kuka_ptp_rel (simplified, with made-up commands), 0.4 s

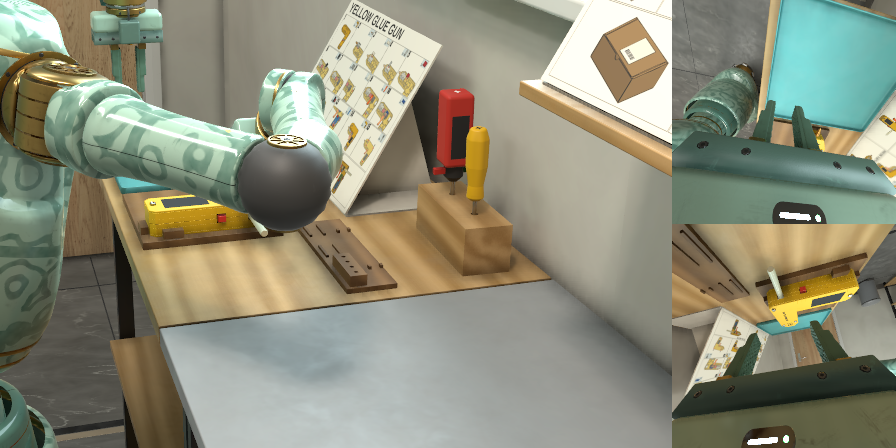R joints 95 77 -80 137 -93 49 -29, 441 -152 131, 25 73 -64, -95 32 0, 70. L joints 113 61 -78 124 -124 128 90, 442 259 161, 0 0 -100, 94 -33 0, 25. Torso joints 179. Base. Camera -347 -1388 616, 56 75 -36, 81 -59 2

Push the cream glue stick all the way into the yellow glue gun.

R: PTP_REL {A1 2.96, A2 3.52, A3 4.05, A4 0.11, A5 6.51, A6 5.36, A7 -4.56}
